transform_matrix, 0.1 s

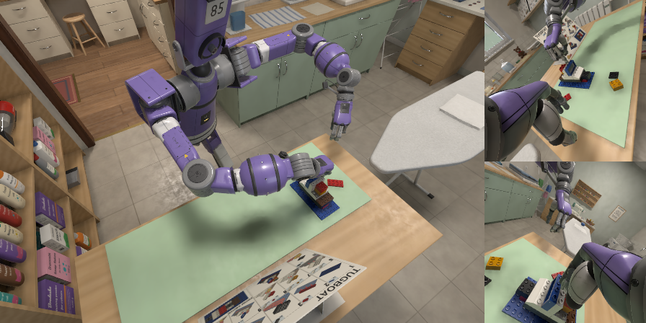R 553 106 1000, 0 18 -98, 20 96 17, 0, tips 22 44 81, 17 48 124, 6 43 74, -10 40 66. L 480 336 1001, 0 0 -100, -59 81 0, 46, tips 16 -16 124, 24 -77 126, 6 -77 125, -10 -41 66. Base. Camera 733 -429 1729, -45 42 -79, 71 71 -3
right matrix: -0.979 0.204 -0.002 0.553 0.201 0.964 0.175 0.106 0.038 0.171 -0.984 1.000; gripper: 0.000; thumb: 0.022 0.044 0.081; index: 0.017 0.048 0.124; middle: 0.006 0.043 0.074; ring: -0.010 0.040 0.066
left matrix: -0.806 -0.591 -0.001 0.480 -0.591 0.806 0.003 0.336 -0.001 0.003 -1.000 1.001; gripper: 0.046; thumb: 0.016 -0.016 0.124; index: 0.024 -0.077 0.126; middle: 0.006 -0.077 0.125; ring: -0.010 -0.041 0.066
base: 0.000 0.000 0.000

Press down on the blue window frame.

right matrix: -0.979 0.204 0.001 0.553 0.195 0.935 0.298 0.105 0.059 0.292 -0.955 0.998; thumb: 0.021 0.045 0.081; index: 0.017 0.048 0.125; ring: -0.010 0.041 0.067
left middle: 0.006 -0.076 0.125
